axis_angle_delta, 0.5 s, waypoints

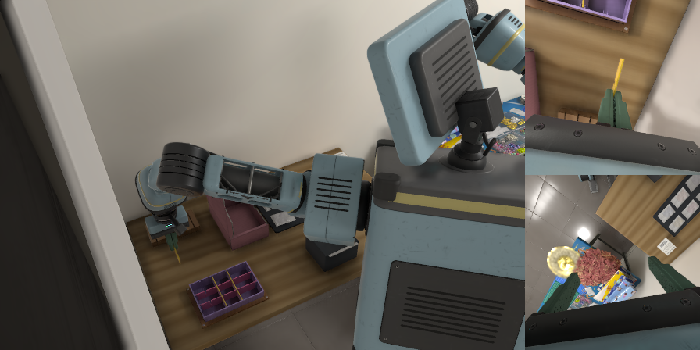R 485 10 457, 0 0 -100, 0 100 0, 110. L 83 713 96, -1 1 -100, -65 76 1, 1. Base. Camera -695 190 1075, 74 22 -63, 25 -97 -5

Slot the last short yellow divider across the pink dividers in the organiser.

right position: 0.0 0.0 0.0
left position: -9.7 -12.8 -1.4; rotation: -0.96 0.20 -0.21 0.4; gripper: 0.0
base: 0.0 0.0 0.0
